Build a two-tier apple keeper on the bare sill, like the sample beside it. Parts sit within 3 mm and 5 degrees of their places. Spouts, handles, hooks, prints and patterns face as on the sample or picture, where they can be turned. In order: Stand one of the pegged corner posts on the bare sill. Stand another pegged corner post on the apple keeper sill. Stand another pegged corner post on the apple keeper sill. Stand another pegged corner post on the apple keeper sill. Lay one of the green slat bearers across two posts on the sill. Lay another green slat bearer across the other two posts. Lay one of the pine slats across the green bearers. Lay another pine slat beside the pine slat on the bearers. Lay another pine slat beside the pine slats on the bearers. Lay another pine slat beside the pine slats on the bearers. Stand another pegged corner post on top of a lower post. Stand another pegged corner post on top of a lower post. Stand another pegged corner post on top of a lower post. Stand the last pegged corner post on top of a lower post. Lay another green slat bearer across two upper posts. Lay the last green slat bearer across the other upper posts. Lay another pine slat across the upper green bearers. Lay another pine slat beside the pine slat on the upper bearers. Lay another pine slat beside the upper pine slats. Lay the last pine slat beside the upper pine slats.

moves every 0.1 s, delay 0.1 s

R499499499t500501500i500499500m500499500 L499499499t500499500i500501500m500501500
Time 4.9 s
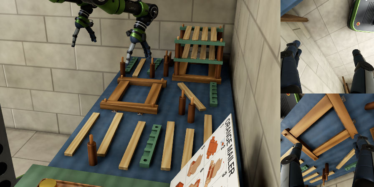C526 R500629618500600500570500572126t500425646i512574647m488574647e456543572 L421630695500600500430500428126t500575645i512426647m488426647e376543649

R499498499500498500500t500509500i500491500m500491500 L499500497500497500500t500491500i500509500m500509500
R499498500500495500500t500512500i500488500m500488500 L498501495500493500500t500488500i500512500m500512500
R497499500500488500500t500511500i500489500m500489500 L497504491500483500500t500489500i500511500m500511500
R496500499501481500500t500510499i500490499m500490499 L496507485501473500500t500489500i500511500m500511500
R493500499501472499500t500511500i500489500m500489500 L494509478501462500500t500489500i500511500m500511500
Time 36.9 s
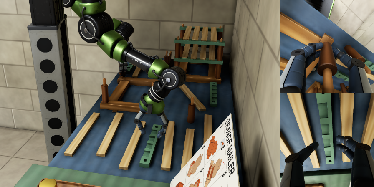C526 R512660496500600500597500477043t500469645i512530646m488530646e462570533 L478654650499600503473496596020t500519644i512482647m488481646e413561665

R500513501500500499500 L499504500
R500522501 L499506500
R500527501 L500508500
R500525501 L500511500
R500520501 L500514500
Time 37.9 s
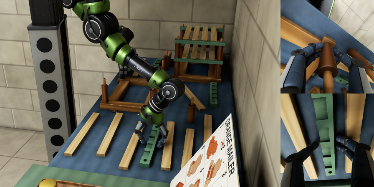C526 R513671497500600500597500477043t500469645i512530646m488530646e467569530 L478661650499600503473496596020t500520644i512483646m488482646e416562663

hold
L501500501500500500500
hold
hold
hold
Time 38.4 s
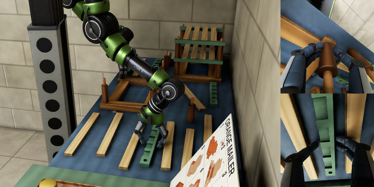C526 R513671497500600500597500477043t500469645i512530646m488530646e467570530 L478661650499600503473497596020t500520644i512483646m488482646e416562663

hold
L500501500
L500500500
Rt500505500i500496500m500496500
R500501500
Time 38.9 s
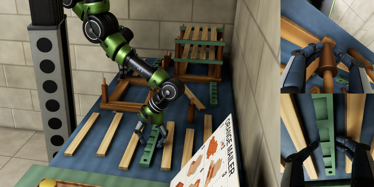C526 R513671497500600500597500477042t500470645i512529646m488529646e467570530 L478661650499600503473497596020t500520644i512483646m488482646e416562664

Ri500496500
Rt500504500i500496500m500496500
Rt500504500i500496500
Rt500504500i500496500m500496500
Rt500500501i500501500m500501500
Rt500507498i500495499m500495499
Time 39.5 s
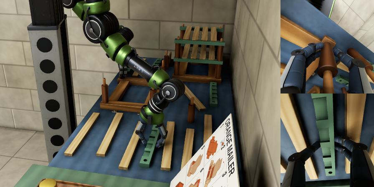C526 R513671497500600500597500477032t500475646i512525647m488525646e467570530 L478661650499600503473497596020t500520644i512483646m488482646e416562664

Rt500516494i500489497m500489497
Rt500521491i500483495m500484495
hold
Ri500482495m500483495
Ri500482494
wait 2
R500496501 Lt500489496i500509497m500508497
R500491501 Lt500499500i500501500m500501500
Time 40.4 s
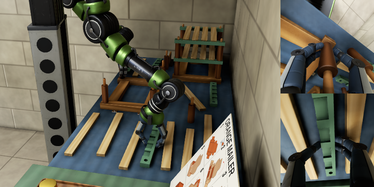C526 R513671497500600500597500477028t500479644i512524646m488524646e467570530 L478661650499600503473497596020t500520644i512483646m488482646e416562664

R500485501 Lt500501500i500499500m500499500
R500480503500502499500 L500499501t500502500i500497500m500497500
R499478511499507499500 L500494501t500503500i500496500m500496500
R500478520498513497500 L499487501t500508500i500490500m500491500
R500482534498521496500 L499475500t500509500i500488500m500491500
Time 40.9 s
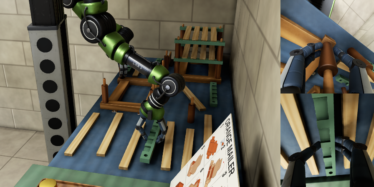C526 R513665498501600499596499473028t500479644i512524646m488524646e461570534 L478660650500600503473497596028t500524645i512479646m488478646e415562664

R501484544498527495500 L499464501t500506500i500492500
R499483554499533496500 L502456501500497500500
R497478559500536498500 L507454502499494500500
R494471561502537499500 L515461505498487501500
R492465560503537501500 L522472509498480501500
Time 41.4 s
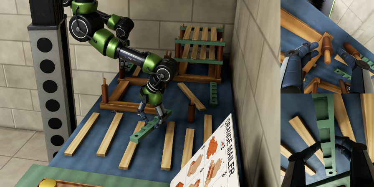C526 R513658515505600495581493441028t500479644i512524646m488524646e451570539 L479646650500600503470497596044t500531645i512470646m488470646e411560665

R488460557503536501500 L528484518498474501500
R485458555503535502500 L529493528499470501500
R480457554503535501500 L526500540499469501500
R476457553503535500500 L521505551500469501500
R472460553502535500500 L516509560500469501500
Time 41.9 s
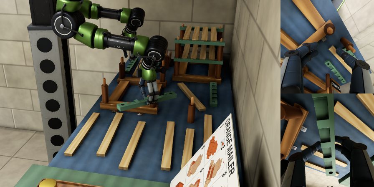C526 R508641540501600495538495408028t500479644i512524646m488524646e429566541 L490640660498600499436499577044t500531645i512470646m488470646e420565645

R469464552502533500500 L511511568501470501500
R470471548502530499500 L505514574502471500500
R472478543502525499500 L500517578502472500500
R475485537502521499500 L494519579502474499500
R478492533501517500500 L490521577502477499500
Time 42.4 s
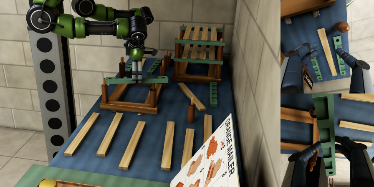C526 R498629558499600496500496400028t500479644i512524646m488524646e414560531 L494644684498600498412499548044t500531645i512470646m488470646e436569640

R482498527501513500500 L488523571502481499500
R486502523501510499500 L487525562502485499500
R489507516500507499500 L489527546502490499500
R492510511500505500500t500518494m500483494 L492527530502493500500
R495510506500503500500 L496522515
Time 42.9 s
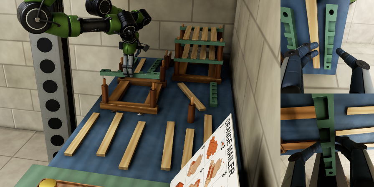C526 R491628569499600497481497402028t500479644i512524646m488524646e413557514 L490654712500600499403500524044t500531645i512470646m488470646e452570649

R497508503 L498515507
hold
hold
hold
hold
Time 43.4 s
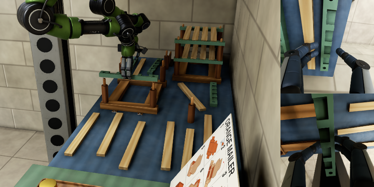C526 R490631571499600497479497402028t500478645i512523646m488523646e415557511 L489660716499600500402499520044t500531645i512470646m488470646e455570653

R499502499501500499500 L499506499500500499500
R499504498 L499512499
R499506498 L499521498
R499508499 L500527499
R499512499 L500526499
R499515500 L499520499
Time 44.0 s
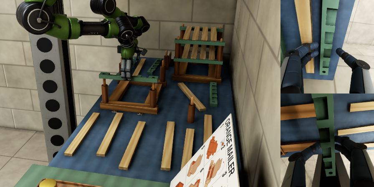C526 R489633571500600498479498402028t500478645i512523646m488523646e414557511 L489665716500600500402500520044t500531645i512470646m488470646e457570654

R500518500 L499511499
R499520499501500500500 L499505499
R499519499
R499516499
hold
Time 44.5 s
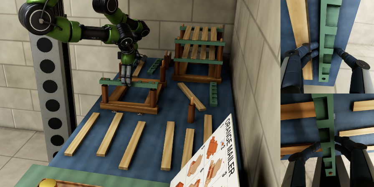C526 R489641571500600498479498402028t500478645i512523646m488523646e415558513 L489671716500600500402500520044t500531645i512470646m488470646e459569657

hold
L500500500
R499501499
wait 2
Lt500496500i500505500m500504500
hold
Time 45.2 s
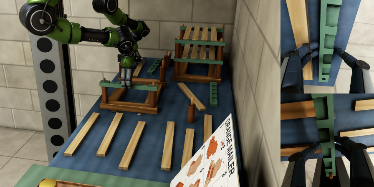C526 R489643571500600498479498402028t500478645i512523646m488523646e416558513 L489671716500600500402500520044t500531645i512470646m488470646e459569657

L499500500t500496500m500504500
Lt500496500i500505500m500504500
Lt500496500i500505500m500504500
Lt500496500i500505500m500504500
Lt500501500i500499500m500504500
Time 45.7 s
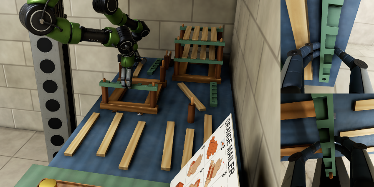C526 R489643571500600498479498402028t500478645i512523646m488523646e416558513 L489671716500600500402500520031t500525645i512477647m488476646e459569657

Lt500497499i500503499m500502499
Lt500488496i500509497m500508497
Lt500480493i500515495m500513496
Lt500479492i500516494m500515495
Li500517495
Lt500481493m500516495
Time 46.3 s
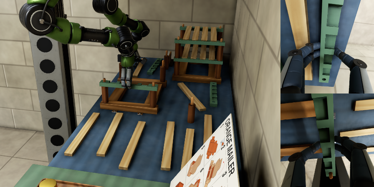C526 R489643571500600498479498402028t500478645i512523646m488523646e416558513 L489671716500600500402500520028t500523644i512478646m488477646e459569657

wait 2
Rt500510497i500491497m500492498 L500496499
R499500500t500499500i500499500m500499500 L500492499
Rt500498500i500501500m500501500 L500486499
R500499500t500498500i500503500m500503500 L501481498500498500500
R500494499t500497500i500504500m500504500 L504476493501491499500
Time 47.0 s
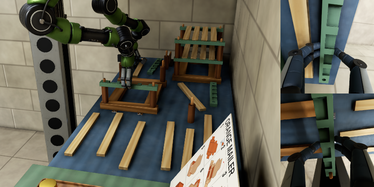C526 R489643571500600498479498402032t500475645i512525646m488525646e416558513 L489668716500600500402500520028t500523644i512478646m488477646e457570655

R500487499t500495500i500505500m500505500 L509474487502482498500
R500478498500499500500t500495500m500503500 L514477479503472496500
R501472496500496499500 L519481472504464495500
R504473489500488498500 L523484464505457493500
R508478483500478496500m500501500 L525484458505454492500
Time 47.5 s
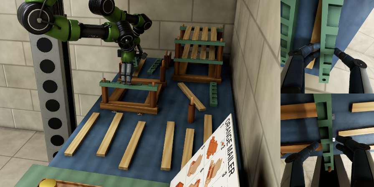C526 R490635569501600498483498401042t500470645i512530646m488529646e413557514 L495659707505600506402506482028t500523644i512478646m488477646e454570650

R513487474499467494500 L526482452504453490500
R517495468498457492500 L526479448504454490500
R522504462497448490500 L525474446503458490500
R525511458495441490500 L524470445502463491500
R529517456492436491500 L521466445500468493500
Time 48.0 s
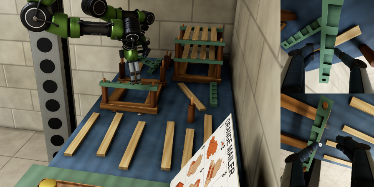C526 R497633556514599499541493409043t500470645i512530646m488530646e413560532 L506650688510598518432520430028t500523644i512478646m488477646e444570642

R532520457489433492500 L519465444498472495500
R535522459487431493500 L514464444497475497500
R536523461485430495500 L509464444495477498500
R538522464484430497500 L502466444493480500500
R540520466482430499500 L497468446491483501500
